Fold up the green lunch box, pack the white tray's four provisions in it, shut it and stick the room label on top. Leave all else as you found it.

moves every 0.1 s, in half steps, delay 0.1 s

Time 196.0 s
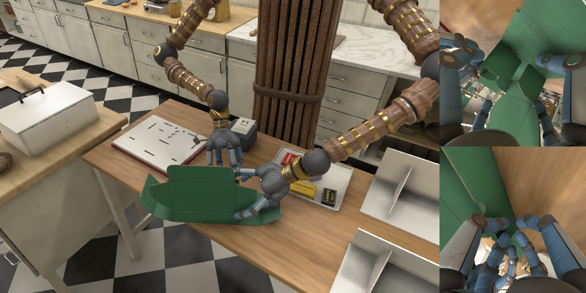C540 R500702446510581442591517539026t500477678i523500679m500523679r476503679e435637573 L512699419424564512563576486132t500570679i582500679m500418679r415501679e648596439

Rr498495501 Lt500528498
Rr499495501 L506508505t500530498
Lt500532497r504498501
L506510505t500534497
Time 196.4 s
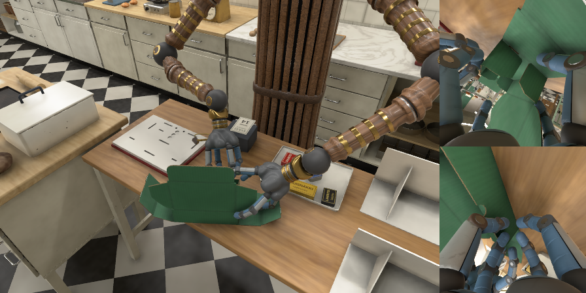C540 R499703446510581442591517539026t500477678i523500679m500523679r476501679e434636573 L512698420424564511563577486137t500573679i583500679m500417679r414501679e649595439

Lt500535496
Rr499497500 Lt500537495r505497500
Lt500540493i503500500m500498500r504497500
L506514507500496500500t500542492
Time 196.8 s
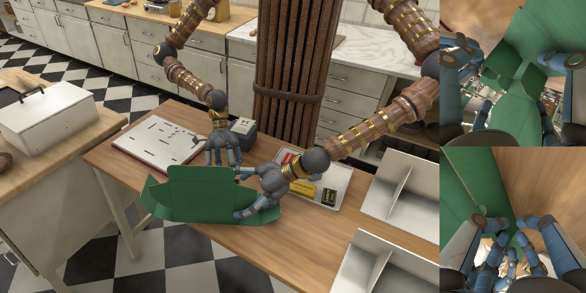C540 R499702446510581442591517539026t500477678i523500679m500523679r477500679e434636573 L512698420424564511563577486139t500575679i583500679m500416679r415501679e649595439

L503516508500490500500t500543492i502500500r503497500
L500518511500488500500t500544491
L497518512501488498500t500544491r502499500
Rr497498501 L493520510502490501500t500544491r501500500
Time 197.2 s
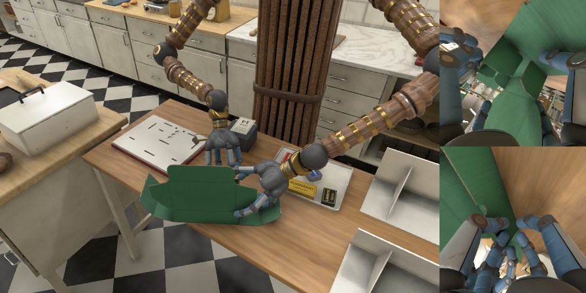C540 R499703446510581442591517539026t500477678i523500679m500523679r478499679e434636573 L511697419424564504564576490144t500579678i585500679m500415679r416498679e647591436

L493524510502492501500t500543490
Rr497499501 Lt500543490
Lr499501500
L501526512504500506500
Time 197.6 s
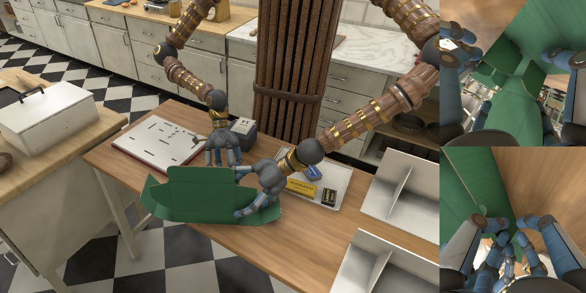C540 R499703446510581442591517539026t500477678i523500679m500523679r478499679e434636573 L510697419425566500566575492148t500582678i585500679m500415679r416499679e640582432

Rr497500501 Lt500542491
Lr499500500
R498498499500498500500t500497500i503500500m500503500r493500501
R491496509500488500500t500491500i509500500m500509500r486500501 L501526513r499500500
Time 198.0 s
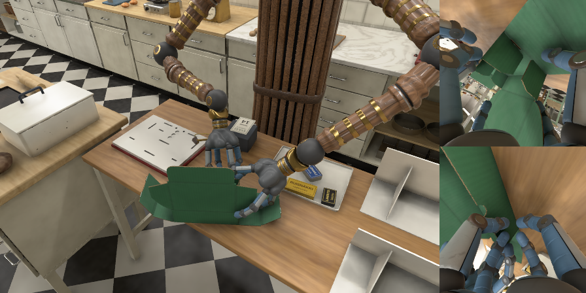C540 R499702446510581442591517539026t500477678i523500679m500523679r478499678e434636573 L510697419425566500566575493148t500583678i586500679m500415679r415500679e640581432

R486494520501478498500t500486500i514500500m500514500r479499501 Lt500528496i498500500m500501500r502500500
R480492526501470498500t500483500i517500500m500517500r474499500 Lt500507501i493500501m500506500r508500501
R475490531500466500500t500482500i519500500m500518500r471500498 Lt500501502i488500501m500510501r511500501
R466490531503470499500t500487500i515500500m500515500r487501499e438420501 Lt500500502i487501501m500510501r511500501
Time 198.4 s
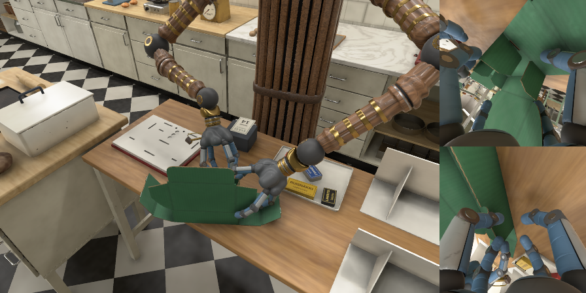C540 R495701450520581444582517554057t500461679i538500679m500538679r455499679e426627574 L510698419426567500567574493141t500578678i586499679m500418679r417499679e639581432

R454490530503478497500r498501500 Lt500504501i489501500m500506500r508501500
R429492527502492496500r505500501 Lt500509501i494501500m500500499r504501500
R408492524504506495500r505500501 Lt500512500i497501500m500496499r501500500
R398492522504512495500 Li498501500m500495500
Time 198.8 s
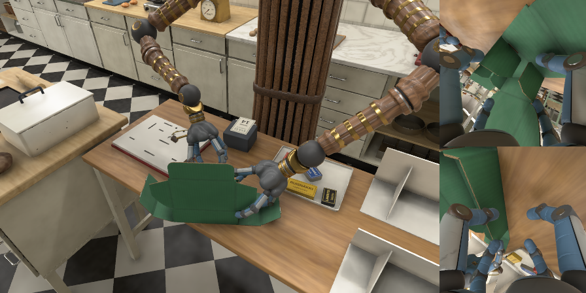C540 R483699456527581448576515563079t500451679i550500679m500550679r448500678e414612577 L511699419425566501566575493127t500571679i581499679m500425679r421500679e641583433

R396494521504512495500e474450534 Lt500514500i499501500m500495500r499500500
R396494521504512495500 Li499501500
R399494520504514495500 Li499501500m500497500
R400494518503514497500 Lt500514501r501499500
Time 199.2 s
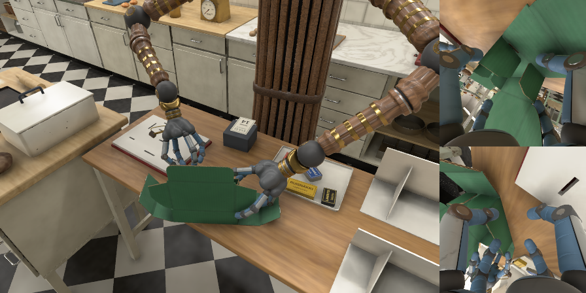C540 R460698460524582448583511555080t500451679i550500679m500550679r450500679e408601586 L510699419425566501565575493132t500571678i584499679m500419679r417501679e641584433

R397492519503512497500 Lm500498500
R399492520503512497500 Lt500515500i498501500
R400492517504514495500
R404494499506516492500e494482495
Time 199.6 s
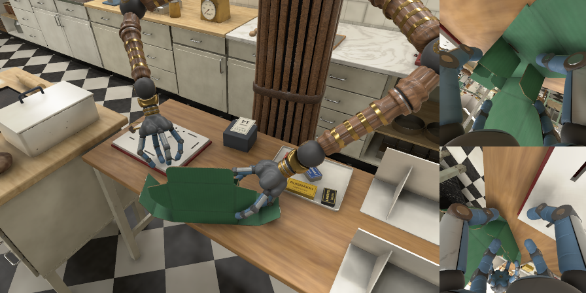C540 R437696464521583448588507547080t500451679i550500679m500550679r450500679e404590591 L510699419425566501566575493134t500571678i585499678m500418679r416501679e641584433

R410496475508516488500
R431500443508516482500
R446502416509516475500 Lr502499500
R457504406509516471500e526550404
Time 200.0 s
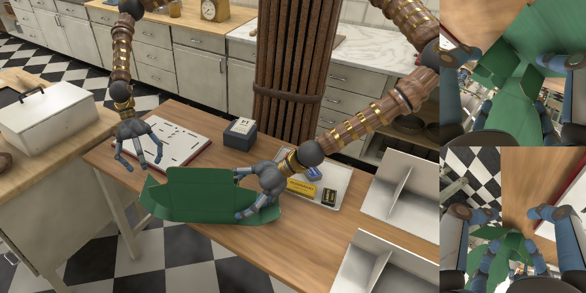C540 R419696456525583450593493536080t500451679i550500679m500550679r450500679e404590587 L510699419425566501565575493135t500572678i586500678m500417679r416501679e641584433

R459502407508518473500e530542395
R464504414509518475500e535536393
R469506422508516477500e540530393 Lm500499500
R490512445505512485500e534524419 Lt500515501
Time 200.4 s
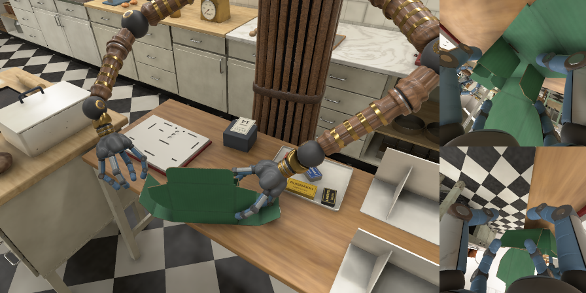C540 R410697436537579452593470523080t500451679i550500679m500550679r450500679e410599565 L510699419425566501566575493134t500571678i586500678m500417679r415501678e641584433

R515520472e523518458
R522518490e512512483
hold
hold
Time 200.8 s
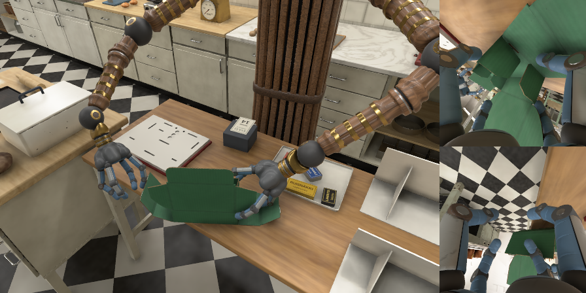C540 R412700430539578452592466519080t500451679i550500679m500550679r450500679e415603555 L510699419425566501566575493135t500571678i586500678m500417679r415501678e641584433

hold
L495512511502502501500
L492512512501506498500
L492512512502508496500
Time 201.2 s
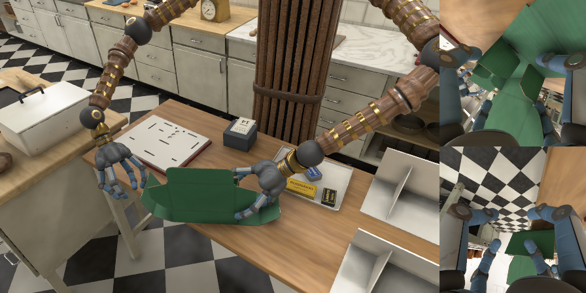C540 R412700430539578452592466519080t500451679i550500679m500550679r450500679e415603555 L510699420426567502567574492135t500571678i586500678m500417679r415501678e640583433

L495512511500508496500
hold
L499510508
hold
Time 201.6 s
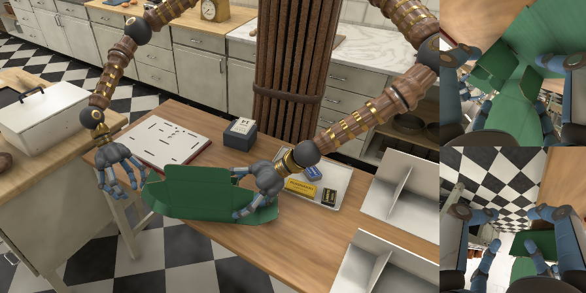C540 R412700430539578452592466519080t500451679i550500679m500550679r450500679e415603555 L509700421428569504568572489133t500570679i587500678m500417679r415501678e637581432

hold
R505498522500504500500
R511498538499508497500
R527498532498508495500
R544500515500504491500e500508515
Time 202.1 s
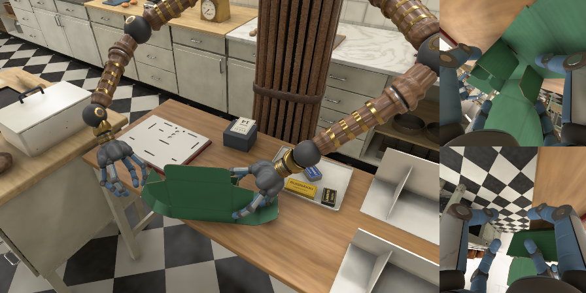C540 R412700434538578450592466516080t500451679i550500679m500550679r450500679e413603561 L509700421428569504568572489133t500569679i587500678m500417679r415501678e637581431

R550500501499500488500e506512496
R551498494499498487500
R552490493501498483500
R551482494503500479500
